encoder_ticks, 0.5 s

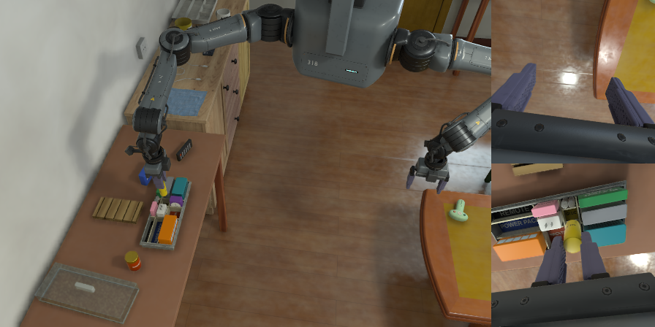R joints 92 50 -110 67 -74 9 3, 554 -452 817, -1 1 -100, -97 -25 1, 23. L joints 64 97 -106 137 -56 -27 129, 188 399 746, 0 0 -100, -14 99 0, 94. Torso joints 580. Base. Camera 1331 202 1974, -62 -26 -74, -37 93 -2
3092,2614,796,2808,1211,2148,2085,23,2771,3152,842,3601,1413,1744,3514,94,580,0,0,2048

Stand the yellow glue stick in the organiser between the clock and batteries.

3081,2609,795,2796,1225,2144,2082,21,2771,3152,842,3601,1413,1745,3514,94,580,0,0,2048
